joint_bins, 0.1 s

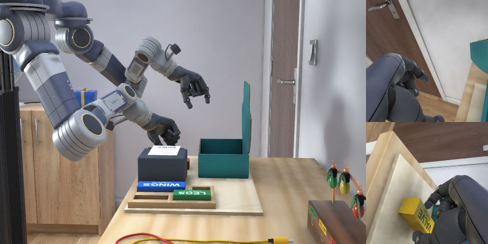R joints 27 39 -99 106 1 -65 4, 423 48 37, 54 -20 -82, 35 94 0, 25, tips 15 19 124, 15 75 126, 6 43 74, -10 40 66, -21 39 60. L joints 42 55 -78 118 12 -103 95, 503 167 182, 33 -17 -93, -74 -65 -15, 40, tips 15 -9 125, 15 -84 125, 6 -44 75, -10 -40 66, -22 -39 60. Torso joints 573. Base. Camera 524 -1268 347, -5 99 -16, 100 5 0

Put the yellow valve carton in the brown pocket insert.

128 128 128 128 128 128 128 49 128 130 128 128 126 128 128 128 128 128 128 128 128 128 128 128 128 128 128 128 128 128 105 128 128 128 128 128 128 128 128 128 128 128 128 128 128 128 128 128 128 128
